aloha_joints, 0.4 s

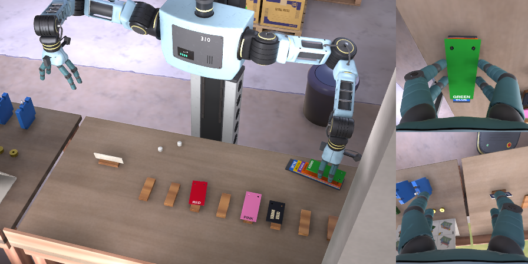R joints 151 85 -133 109 -79 105 114, 388 -413 265, 0 0 -100, 0 100 0, 112, tips 19 -66 131, 19 66 131, -19 66 131, -19 -66 131. L joints 100 122 -114 110 -101 78 -15, 238 559 46, 0 0 -100, 100 -9 0, 51, tips 19 34 131, 19 -33 131, -19 -33 131, -19 34 131. Torso joints 702. Base. Camera 1420 551 1352, -64 -27 -72, -39 92 0
[1.747, 2.129, -1.990, 1.921, -1.755, 1.354, -0.257, 0.46, 0.019, 0.034, 0.131, 0.019, -0.033, 0.131, -0.019, -0.033, 0.131, -0.019, 0.034, 0.131, 2.642, 1.478, -2.329, 1.908, -1.384, 1.835, 1.991, 1.00, 0.019, -0.066, 0.131, 0.019, 0.066, 0.131, -0.019, 0.066, 0.131, -0.019, -0.066, 0.131, 0.702, 0.000, 0.000, 0.000]

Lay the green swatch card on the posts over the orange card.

[1.745, 2.125, -2.000, 1.920, -1.758, 1.343, -0.253, 0.43, 0.019, 0.033, 0.131, 0.019, -0.031, 0.130, -0.019, -0.031, 0.130, -0.019, 0.031, 0.130, 2.642, 1.478, -2.329, 1.908, -1.385, 1.835, 1.990, 1.00, 0.019, -0.066, 0.131, 0.019, 0.066, 0.131, -0.019, 0.066, 0.131, -0.019, -0.066, 0.131, 0.702, 0.000, 0.000, 0.000]
